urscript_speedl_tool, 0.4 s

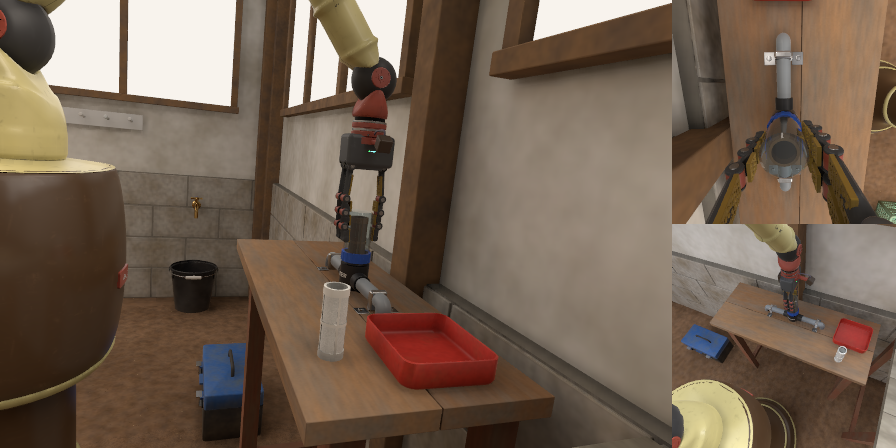R 59 153 829, 1 100 0, -95 1 -32, 50. Camera 270, 2 17 98, 100 -10 0

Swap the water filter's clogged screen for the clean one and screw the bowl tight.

speedl(in_tool([0.000, 0.000, -0.001, -0.01, 0.00, -1.73]), a=5)
rq_move(137)
